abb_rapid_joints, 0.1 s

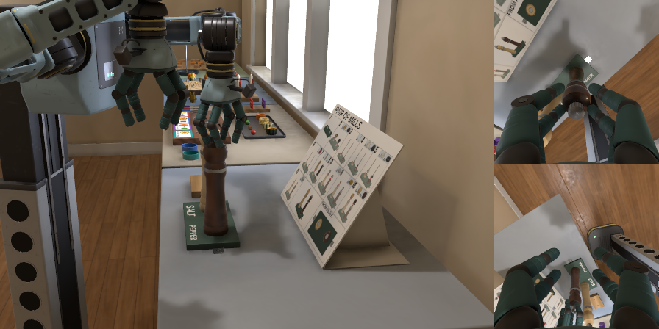R joints 117 95 -90 130 -74 112 51, 314 -361 342, 0 0 -100, -98 21 0, 48, tips 18 -32 131, 19 32 131, -19 32 131, -19 -32 131. L joints 93 -6 -88 79 -88 92 -39, 394 -123 246, 0 0 -100, -56 -83 0, 33, tips 19 24 131, 19 -24 131, -19 -24 131, -19 24 131. Torso joints 753. Base. Camera 572 -1211 542, -10 95 -31, 99 11 1
T_ROB_R: MoveAbsJ [116.6,94.8,-89.6,130.1,-73.6,111.6,50.8], vmax, fine, tool0;
T_ROB_R: g_MoveTo 48.1;
T_ROB_R: Set_thumb [18.3,-31.8,131.0];
T_ROB_R: Set_index [18.6,32.5,131.4];
T_ROB_R: Set_middle [-18.6,32.3,131.4];
T_ROB_R: Set_ring [-18.6,-32.3,131.3];
T_ROB_L: MoveAbsJ [92.9,-6.0,-88.2,79.5,-87.6,92.0,-38.6], vmax, fine, tool0;
T_ROB_L: g_MoveTo 32.6;
T_ROB_L: Set_thumb [18.6,24.4,131.0];
T_ROB_L: Set_index [18.6,-24.4,131.4];
T_ROB_L: Set_middle [-18.6,-24.1,131.1];
T_ROB_L: Set_ring [-18.6,24.3,131.0];
Set_torso [752.8];
Set_base [0.0,0.0,0.0];

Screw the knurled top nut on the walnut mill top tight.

T_ROB_R: MoveAbsJ [116.6,94.8,-89.6,130.1,-73.6,111.6,50.7], vmax, fine, tool0;
T_ROB_R: g_MoveTo 48.0;
T_ROB_R: Set_thumb [18.2,-31.8,131.1];
T_ROB_R: Set_index [18.6,32.4,131.4];
T_ROB_R: Set_middle [-18.6,32.2,131.5];
T_ROB_R: Set_ring [-18.6,-32.2,131.3];
T_ROB_L: MoveAbsJ [93.1,-5.4,-88.3,79.7,-87.3,92.0,-25.0], vmax, fine, tool0;
T_ROB_L: g_MoveTo 32.7;
T_ROB_L: Set_thumb [18.6,25.1,131.0];
T_ROB_L: Set_index [18.6,-24.8,130.6];
T_ROB_L: Set_middle [-18.6,-24.0,131.2];
T_ROB_L: Set_ring [-18.6,24.4,130.7];
Set_base [0.0,-0.1,0.0];
